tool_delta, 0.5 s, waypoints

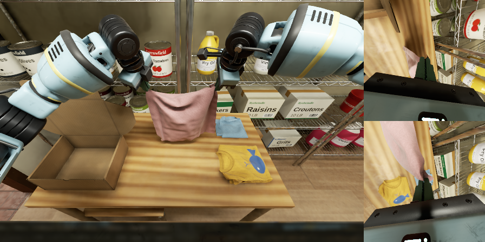R 133 268 462, -5 89 46, 1 -46 89, 2. L -134 271 463, 4 88 46, 42 -44 80, 2. Base. Head 0 44. Camera 1439, 0 69 72, 100 0 0

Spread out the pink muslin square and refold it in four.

R499509506498499499503 L505508506499502482504 B500500500 E500500
